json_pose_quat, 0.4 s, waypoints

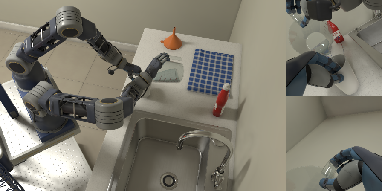R 777 -194 1165, 92 26 -28, 30 -6 95, 40, tips 12 13 104, 17 65 105, 3 65 105, -10 56 101. L 665 -139 1004, 4 -41 -91, -83 49 -26, 0, tips 13 -33 104, 20 -46 106, 6 -46 105, -9 -35 51. Camera 182 -984 2197, 31 51 -80, 86 -52 0
{"right": {"position": [0.777, -0.194, 1.165], "rotation": [0.327, 0.526, 0.601, 0.505], "gripper": 0.040, "thumb": [0.012, 0.013, 0.104], "index": [0.017, 0.065, 0.105], "middle": [0.003, 0.065, 0.105], "ring": [-0.010, 0.056, 0.101]}, "left": {"position": [0.665, -0.139, 1.004], "rotation": [0.082, 0.466, -0.859, 0.197], "gripper": 0.000, "thumb": [0.013, -0.033, 0.104], "index": [0.020, -0.046, 0.106], "middle": [0.006, -0.046, 0.105], "ring": [-0.009, -0.035, 0.051]}}

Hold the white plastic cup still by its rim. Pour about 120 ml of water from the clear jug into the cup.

{"right": {"position": [0.798, -0.202, 1.150], "rotation": [0.260, 0.575, 0.610, 0.479], "gripper": 0.025, "thumb": [0.014, 0.045, 0.094], "index": [0.017, 0.047, 0.101], "middle": [0.004, 0.054, 0.102], "ring": [-0.010, 0.057, 0.101]}, "left": {"thumb": [0.013, -0.038, 0.103], "index": [0.019, -0.043, 0.105], "middle": [0.006, -0.045, 0.104]}}
